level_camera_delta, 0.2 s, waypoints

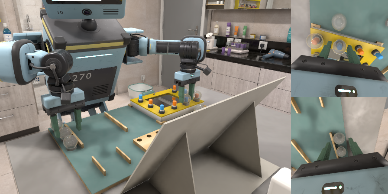R -240 339 588, 0 100 0, -77 0 -63, 57. L 177 349 873, 1 100 -1, -77 0 -63, 50. Base. Camera 420, 0 37 93, 100 0 0

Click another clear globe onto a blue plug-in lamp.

R500500500 L501498499500500500507
